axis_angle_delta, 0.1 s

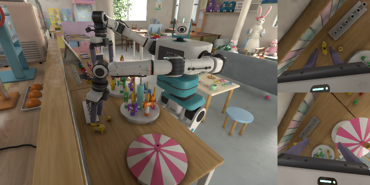R 490 -218 270, 0 0 -100, -93 -38 0, 128. L 656 28 100, 13 -16 -98, -75 -66 0, 49. Base. Camera 826 596 549, -53 -70 -48, -81 59 2

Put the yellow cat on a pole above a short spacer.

right position: 0.0 0.0 0.0
left position: 0.0 0.1 -2.7
